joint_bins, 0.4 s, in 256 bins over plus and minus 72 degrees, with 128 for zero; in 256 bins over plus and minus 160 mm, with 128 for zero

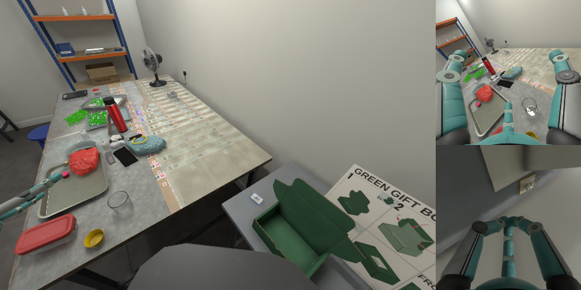R joints 116 114 -142 61 156 -51 -60, 221 -758 69, 65 2 -76, 75 -13 64, 0, tips 0 -7 147, 5 5 147, -8 4 147. L joints -27 25 78 142 -112 71 -116, 289 481 371, 100 -1 -7, 0 -99 15, 142, tips 0 82 147, 71 -41 147, -71 -41 147. Torso joints 417. Base. Head 6 41. Camera 104 7 681, 75 8 -66, 10 -99 0

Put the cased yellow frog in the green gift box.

155 133 119 119 123 113 155 1 128 128 128 129 128 128 128 128 128 128 128 128 128 128 128 128 255 128 128 128 128 128 128 128 128 128 128 128 128 128 128 128
